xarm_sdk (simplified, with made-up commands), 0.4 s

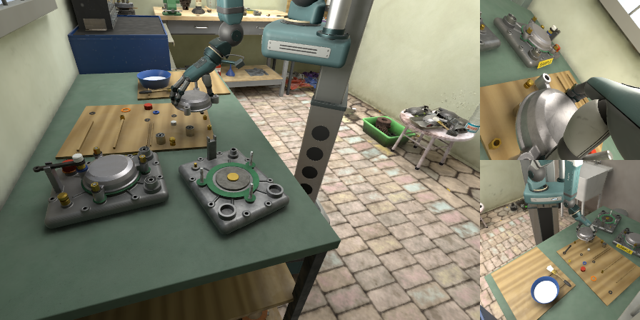R 316 302 905, 13 3 -99, 58 80 10, 96, tips 15 -16 121, 22 111 121, 4 111 124. Base. Camera -83 996 1251, 25 -77 -59, -94 -35 6
arm.set_servo_cartesian([316.2, 301.9, 905.4, 174.2, 5.0, 143.5])
arm.set_gripper_position(850)
arm.move_thumb(15.2, -16.3, 121.2)
arm.move_index(21.6, 111.2, 121.4)
arm.move_middle(4.0, 111.2, 123.6)
base.move(0.0, 0.0, 0.0)

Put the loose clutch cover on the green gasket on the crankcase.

arm.set_servo_cartesian([258.5, 360.7, 921.6, 174.0, 4.4, 154.6])
arm.move_thumb(13.2, 12.7, 124.2)
arm.move_index(19.6, 77.3, 127.3)
arm.move_middle(5.1, 90.4, 126.0)
